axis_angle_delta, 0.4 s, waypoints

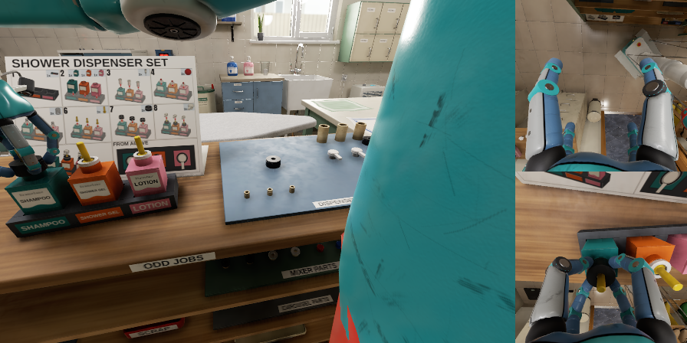R 603 -126 118, 0 0 -100, -100 -1 0, 34, tips 0 -24 123, 23 0 123, 0 23 123, -23 0 123. L 436 285 323, 0 0 -100, 0 -100 0, 126, tips 0 73 123, 73 0 123, 0 -73 123, -73 0 123. Base. Head -58 31. Camera 124 -76 281, 45 -73 -52, -85 -53 0

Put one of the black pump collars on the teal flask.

right position: 0.0 0.0 -0.4; rotation: 0.37 0.23 -0.90 0.3; gripper: 1.9; thumb: 0.0 1.0 -0.4; index: -1.6 0.0 -0.7; middle: 0.2 -1.5 -0.6; ring: 1.6 0.0 -0.7
left position: -0.1 0.0 -0.1
base: 0.0 0.0 0.0
head: 0.4 0.0
